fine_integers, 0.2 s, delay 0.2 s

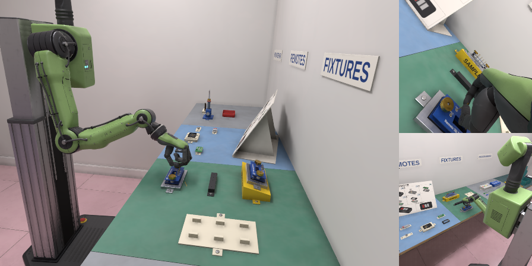R 553 -250 47, 15 -21 -97, 99 2 15, 0, tips 18 38 106, 19 52 108, 6 43 71, -10 40 64. Base. Camera 646 -1129 475, -3 95 -31, 100 4 4
55310,-25020,4710,20349,20434,-651,0,1755,3790,10633,1931,5203,10767,644,4314,7127,-988,4020,6391,0,0,0

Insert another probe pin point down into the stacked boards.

55313,-25034,4399,20350,20434,-652,0,1775,3848,10533,1940,5058,10734,639,4308,7153,-988,4020,6291,0,0,0
